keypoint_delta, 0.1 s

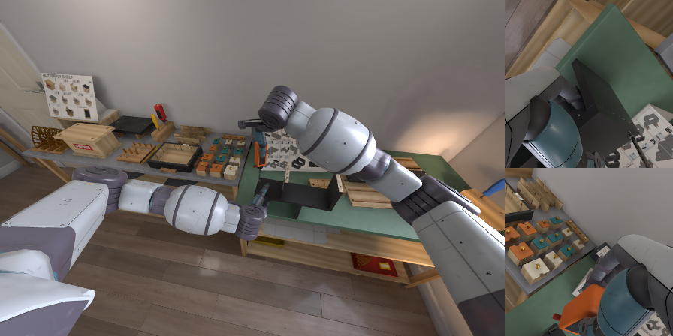R 28 420 530, 1 100 0, -18 0 98, 35, tips 16 29 152, 30 83 154, 6 86 155. L 64 628 472, 43 0 90, 0 -100 0, 50, tips 21 -23 153, 30 -93 155, 5 -93 155. Base. Camera 754, 0 71 71, 100 0 0

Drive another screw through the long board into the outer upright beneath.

R501512502498499511504500483t510540487i499475491m501483494 L500501502t500500500i500500500m500500500 B500500500
